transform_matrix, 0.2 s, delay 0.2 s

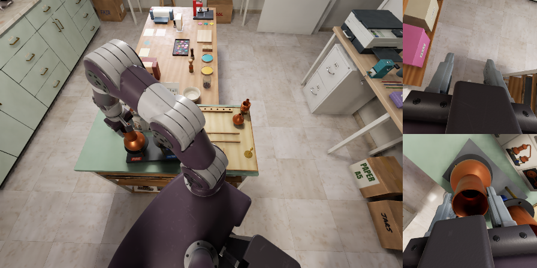R 490 -191 227, 12 0 -99, -1 -100 0, 54. L 354 393 244, 58 40 -71, 58 -82 1, 52. Base. Head -55 60. Camera -20 -55 877, 28 -41 -86, -82 -57 0
right matrix: 0.993 -0.007 0.119 0.490 -0.007 -1.000 0.000 -0.191 0.119 -0.001 -0.993 0.227; gripper: 0.054
left matrix: 0.581 0.575 0.576 0.354 0.415 -0.818 0.398 0.393 0.700 0.008 -0.714 0.244; gripper: 0.052
base: 0.000 0.000 0.000
head: -0.968 1.044

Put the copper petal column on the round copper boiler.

right matrix: 0.993 -0.008 0.120 0.490 -0.008 -1.000 0.000 -0.191 0.120 -0.001 -0.993 0.224; gripper: 0.044
left matrix: 0.581 0.575 0.576 0.355 0.414 -0.818 0.399 0.393 0.701 0.007 -0.713 0.244
